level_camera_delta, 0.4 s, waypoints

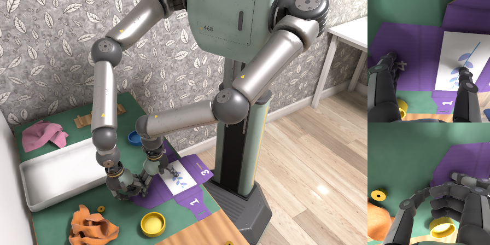R -229 921 684, 11 99 6, 86 -13 50, 0, tips 0 0 144, 23 11 108, 0 11 108, -23 11 108. L -116 927 754, 3 100 1, 86 -3 50, 126, tips 0 76 145, 23 -74 147, 0 -74 146, -23 -74 147. Base. Camera 1705, -1 64 77, 100 2 0

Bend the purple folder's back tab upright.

R506500504501500499500t500507497i500499500m500500500r500500500 L503507500501500496500t500499499i500500500m500500500r500500501 B500500500
